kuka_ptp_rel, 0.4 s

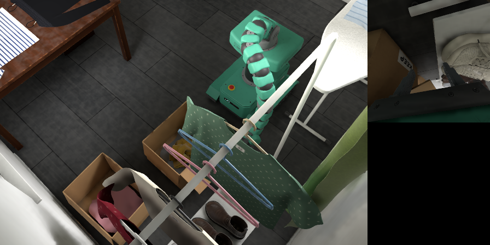R joints -5 32 -30 21 72 -14 -9, 511 284 218, 62 0 -79, 0 100 0, 70. Torso joints 25. Camera 1385 691 2321, -33 -34 -88, -68 73 -3

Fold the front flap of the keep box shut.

PTP_REL {A1 -13.33, A2 -5.68, A3 0.88, A4 3.96, A5 4.32, A6 3.69, A7 10.02}
GRIP(70.2)
